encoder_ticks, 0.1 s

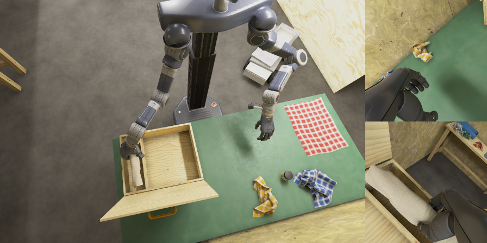R joints 48 40 -15 75 -6 -92 46, 474 -552 993, 5 19 -98, 18 -97 -18, 10, tips 17 32 125, 21 60 126, 4 56 125, -13 52 122, -28 53 109. L joints 63 59 -103 105 30 -55 50, 499 172 963, 6 -8 -100, -99 14 -7, 52, tips 15 -13 125, 21 -80 125, 4 -80 125, -13 -81 122, -27 -83 109. Torso joints 695. Base. Camera 774 -347 2060, -38 9 -92, 23 97 0
2592,2507,1875,2906,1981,998,2569,10,17,32,125,21,60,126,4,56,125,-13,52,122,-28,53,109,2760,2721,878,3246,2386,1428,2612,52,15,-13,125,21,-80,125,4,-80,125,-13,-81,122,-27,-83,109,695,0,0,2048

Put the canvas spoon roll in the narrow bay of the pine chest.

2593,2500,1875,2905,1979,1007,2570,0,16,48,119,20,50,123,5,53,124,-13,52,121,-27,53,109,2760,2721,878,3246,2386,1428,2612,52,15,-13,125,21,-80,126,4,-80,125,-13,-81,122,-27,-83,109,695,0,0,2048
